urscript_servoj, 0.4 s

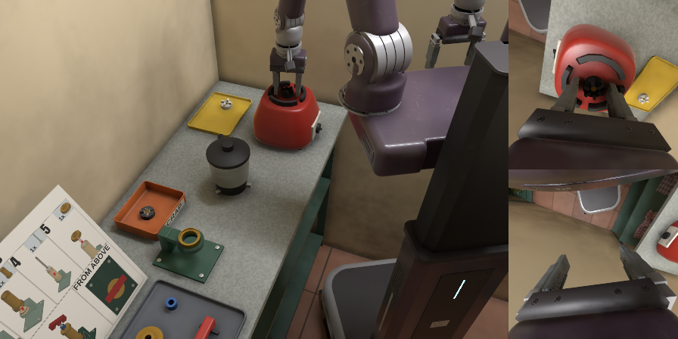R joints -29 -5 26 137 0 22 29, 245 -85 280, 0 0 -100, 0 100 0, 94. L joints 20 26 38 99 0 16 -37, 381 307 155, 0 0 -100, 30 95 0, 52. Torso joints 825. Base. Camera -675 501 899, 71 -6 -71, -12 -99 -4
servoj([-0.5108, -0.0796, 0.4524, 2.3851, -0.0036, 0.3839, 0.5141]) # right
rq_move(0) # right
servoj([0.3515, 0.4594, 0.6585, 1.7315, -0.0015, 0.2858, -0.6520]) # left
rq_move(114) # left
set_torso([0.825])
set_base([0.000, 0.000, 0.0000])

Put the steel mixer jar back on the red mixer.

servoj([-0.5125, -0.0785, 0.4519, 2.3836, -0.0042, 0.3852, 0.5163]) # right
servoj([0.4655, 0.3407, 0.6193, 1.8100, -0.0560, 0.3878, -0.6108]) # left
rq_move(0) # left
set_base([0.000, 0.000, 0.0002])
